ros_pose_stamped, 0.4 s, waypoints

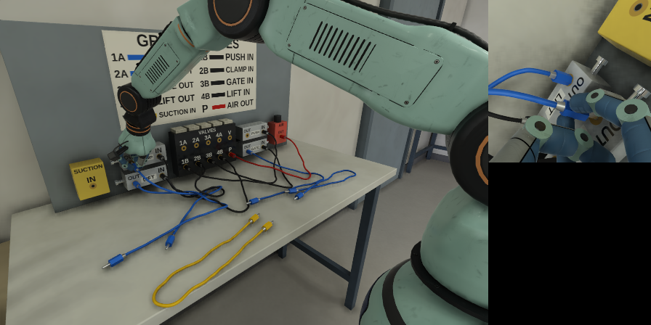R 719 194 113, 48 3 -88, 88 4 48, 19, tips 0 28 100, 11 2 142, -13 3 142. Base. Camera -42 385 413, 72 -58 -37, -63 -78 -1
pose: {position: {x: 0.7189, y: 0.1935, z: 0.1130}, orientation: {x: 0.670, y: 0.700, z: 0.182, w: 0.168}}
gripper: {position: 0.0189}
thumb: {thumb_x: 0.0000, thumb_y: 0.0279, thumb_z: 0.1000}
index: {index_x: 0.0114, index_y: 0.0024, index_z: 0.1421}
middle: {middle_x: -0.0125, middle_y: 0.0025, middle_z: 0.1425}
base: {forward: 0.0000, left: 0.0000, turn_left: 0.000}

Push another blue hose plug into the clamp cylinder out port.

pose: {position: {x: 0.7192, y: 0.1971, z: 0.1201}, orientation: {x: 0.692, y: 0.677, z: 0.177, w: 0.176}}
gripper: {position: 0.0041}
thumb: {thumb_x: 0.0000, thumb_y: 0.0278, thumb_z: 0.1006}
index: {index_x: -0.0024, index_y: 0.0028, index_z: 0.1355}
middle: {middle_x: 0.0003, middle_y: 0.0022, middle_z: 0.1367}
base: {forward: 0.0001, left: 0.0000, turn_left: 0.000}
